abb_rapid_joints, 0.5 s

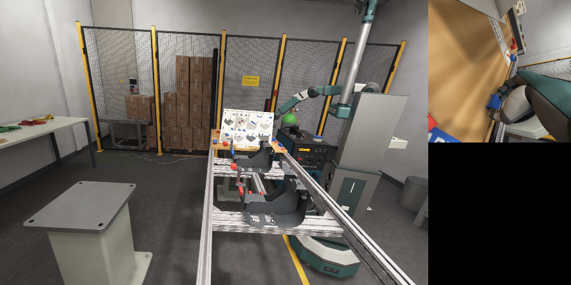R joints -69 89 49 -2 -41, 334 691 32, 45 8 -89, -19 98 -1, 27, tips 15 25 124, 21 66 125, 4 68 125. Torso joints 937. Base. Camera -1478 649 517, 91 26 -34, 29 -95 5
MoveAbsJ [-69.2,89.3,48.6,-2.4,-40.9], vmax, fine, tool0;
g_MoveTo 27.4;
Set_thumb [15.4,24.8,123.8];
Set_index [20.9,66.3,125.4];
Set_middle [3.9,68.3,125.4];
Set_torso [936.7];
Set_base [0.0,0.0,0.0];

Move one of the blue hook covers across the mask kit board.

MoveAbsJ [-72.7,76.4,68.1,-9.2,-40.6], vmax, fine, tool0;
g_MoveTo 12.4;
Set_thumb [16.2,44.2,119.1];
Set_index [20.8,53.3,121.4];
Set_middle [4.0,60.3,123.4];
